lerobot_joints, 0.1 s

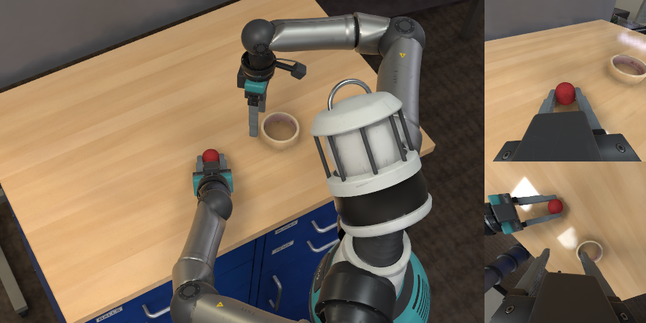R joints 51 92 -53 111 98 -89 18, 286 -385 138, -7 10 -99, 2 -99 -11, 62. L joints 64 -10 -105 70 -151 20 -129, 372 -329 23, 27 -80 -54, -93 -36 6, 37. Torso joints 327. Camera 102 622 1521, 11 -54 -83, -96 -26 4
{"right_j1.pos": 51.2, "right_j2.pos": 92.4, "right_j3.pos": -53.1, "right_j4.pos": 111.4, "right_j5.pos": 97.6, "right_j6.pos": -89.5, "right_j7.pos": 17.8, "right_grip.pos": 78, "left_j1.pos": 64.1, "left_j2.pos": -9.7, "left_j3.pos": -105.5, "left_j4.pos": 70.3, "left_j5.pos": -151.4, "left_j6.pos": 20.5, "left_j7.pos": -129.1, "left_grip.pos": 46, "t1.pos": 326.7}

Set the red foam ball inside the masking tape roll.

{"right_j1.pos": 51.1, "right_j2.pos": 92.4, "right_j3.pos": -53.2, "right_j4.pos": 111.4, "right_j5.pos": 97.6, "right_j6.pos": -89.3, "right_j7.pos": 17.8, "right_grip.pos": 78, "left_j1.pos": 65.1, "left_j2.pos": -9.5, "left_j3.pos": -105.0, "left_j4.pos": 72.8, "left_j5.pos": -150.4, "left_j6.pos": 20.1, "left_j7.pos": -130.1, "left_grip.pos": 45, "t1.pos": 327.3}
